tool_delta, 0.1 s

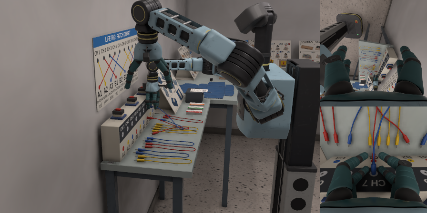R -42 522 1726, 1 100 0, -21 0 -98, 21, tips 19 -19 131, 19 18 131, -19 19 131, -19 -19 131. L -36 235 1028, 1 98 20, -100 0 4, 112, tips 19 66 131, 19 -66 131, -19 -66 131, -19 66 131. Base. Camera 638, 0 29 96, 100 1 0

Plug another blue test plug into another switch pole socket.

R503499495500500500501t500500500i500501500m500500500r500500501 L500499500 B500500500
